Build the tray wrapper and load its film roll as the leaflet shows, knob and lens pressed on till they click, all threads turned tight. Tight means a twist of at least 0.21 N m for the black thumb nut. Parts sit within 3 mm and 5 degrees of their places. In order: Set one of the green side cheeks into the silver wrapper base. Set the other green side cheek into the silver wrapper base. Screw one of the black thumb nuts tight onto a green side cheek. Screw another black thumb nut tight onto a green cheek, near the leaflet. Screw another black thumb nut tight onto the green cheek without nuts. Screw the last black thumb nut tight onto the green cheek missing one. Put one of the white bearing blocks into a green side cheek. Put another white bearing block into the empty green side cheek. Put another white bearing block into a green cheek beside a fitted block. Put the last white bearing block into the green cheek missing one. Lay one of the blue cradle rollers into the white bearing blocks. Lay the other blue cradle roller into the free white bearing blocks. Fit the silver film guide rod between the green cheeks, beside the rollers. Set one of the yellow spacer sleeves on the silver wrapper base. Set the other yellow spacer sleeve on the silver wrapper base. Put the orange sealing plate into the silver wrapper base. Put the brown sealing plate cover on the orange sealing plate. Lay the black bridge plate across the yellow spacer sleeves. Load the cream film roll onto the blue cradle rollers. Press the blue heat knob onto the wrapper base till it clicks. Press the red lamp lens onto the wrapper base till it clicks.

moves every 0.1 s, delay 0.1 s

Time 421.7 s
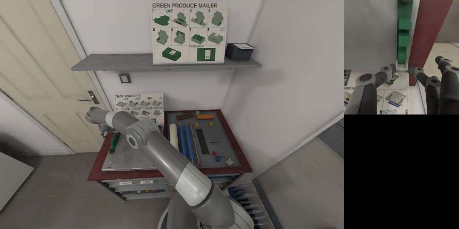C544 R390680390495594534400496495022t500476675i530594676m500521677r470596676e475589315

R500504499
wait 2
Rt500506498m500490497
Rt500501500m500499500
Rt500498500m500501500
Rt500497500m500503500
Rt500496500m500503500
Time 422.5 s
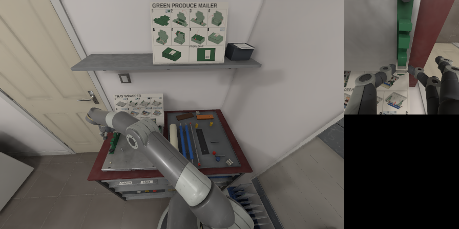C544 R390681389495594534400496495025t500474676i530594676m500523678r470596676e474589315

Rt500494500i500509496m500506500r500508496
Rt500496500i500517491r500516491
Ri500517490m500504500r500517490
Rt500499500i500516489r500516489
Ri500514489r500512491
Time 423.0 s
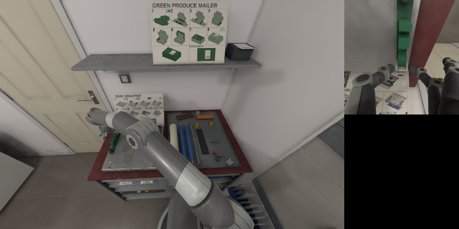C544 R390681389495594534400496495037t500469676i530611668m500529678r470611667e474589315

R500494500i500511492r500509493
R500485500i500507495r500506496
R506476502t500498500m500501500r500504497
R516472505i500501499r500502498e516478504
R528474510500500501500m500501500
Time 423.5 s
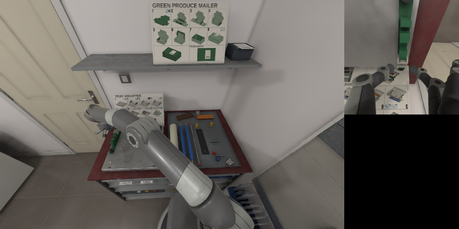C544 R392673390495594535400496495039t500468676i530624658m500530678r470623658e476586315

R540481514r500505496
R547488514r500505496
R550492513
R551495511
R552497509499501501500
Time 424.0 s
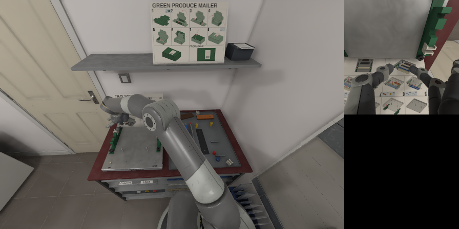C544 R415665397493594535400495495040t500467676i530625657m500531678r470624658e493568318

R552499509
R552500508
R552500508
R552499508500500500500
R552499509
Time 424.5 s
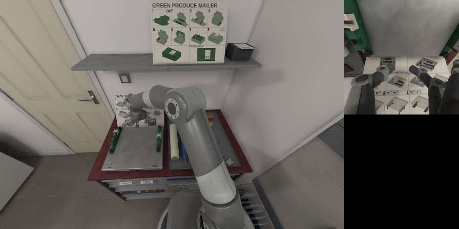C544 R444665402492594535400494495040t500467676i530625657m500531678r470625657e511555318

R551500510
R551500511499501501500
R551500513
R550499515
R549500517500500500500
